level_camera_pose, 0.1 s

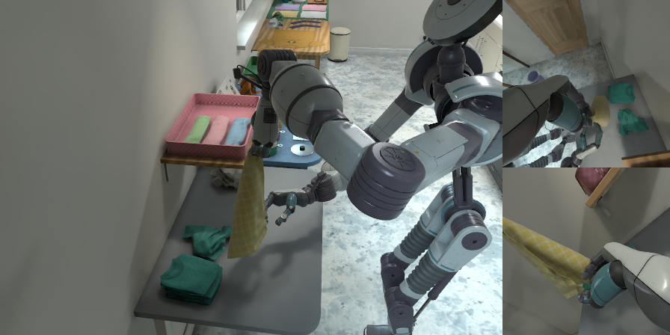R 62 955 1114, -39 15 -91, -92 0 40, 27, tips 21 35 154, 30 82 155, 6 82 154. L 8 637 1058, -17 86 49, -6 -50 86, 0, tips 21 -50 154, 30 -67 155, 6 -62 154. Base. Camera 1892, -1 56 83, 100 1 0
R515739528461515409408500540027t500500500i500500500m500500500 L502659515483586549494450586000t500500500i500500500m500500500 B500500500

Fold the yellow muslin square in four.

R513739527462514409408499538027i500499500 Lt502483494i499511496m500504498
